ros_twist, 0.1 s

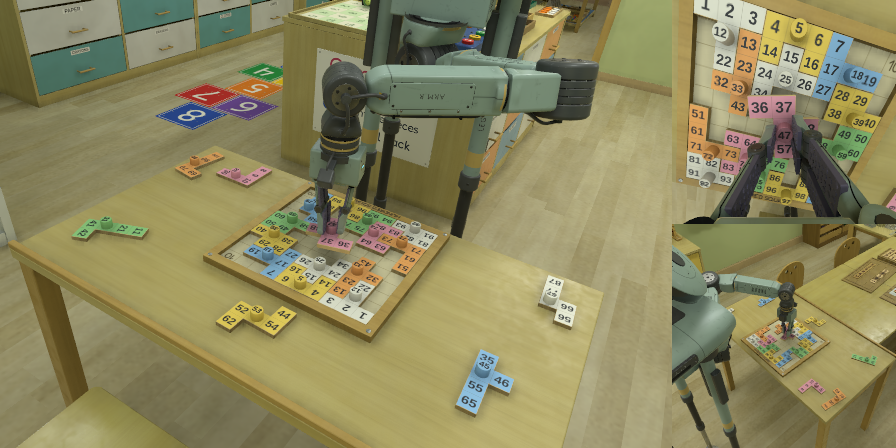R 634 -57 71, 0 0 -100, 7 -100 0, 19. Base. Camera 1390 178 603, -79 -24 -56, -34 94 8

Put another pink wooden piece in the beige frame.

twist: {linear: {x: -0.015, y: -0.107, z: -0.020}, angular: {x: -0.02, y: -0.03, z: -0.69}}
gripper: {position: 0.011}
cmd_vel: {linear: {x: 0.000, y: 0.000}, angular: {z: 0.00}}
